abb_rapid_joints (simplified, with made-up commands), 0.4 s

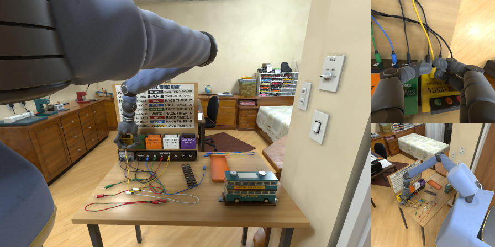R joints 95 33 -114 97 -56 1 66, 810 -111 109, 9 20 -98, 4 98 20, 2, tips 0 -14 159, 15 9 161, -15 13 161. Torso joints 791. Base. Camera -122 -425 556, 95 -4 -31, -5 -100 -2
MoveAbsJ [94.6,33.1,-114.1,97.2,-55.5,1.3,66.3], v10, fine, tool0;
g_MoveTo 2.2;
Set_thumb [0.0,-13.8,159.4];
Set_index [15.2,8.9,160.6];
Set_middle [-15.2,13.0,161.0];
Set_torso [791.0];
Set_base [0.0,0.0,0.0];

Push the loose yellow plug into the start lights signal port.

MoveAbsJ [94.5,32.7,-114.0,95.6,-55.5,2.0,65.5], v30, fine, tool0;
g_MoveTo 0.0;
Set_thumb [0.0,1.4,149.2];
Set_index [15.2,-2.3,153.3];
Set_middle [-15.2,-2.1,152.9];
Set_base [0.1,0.0,0.0];
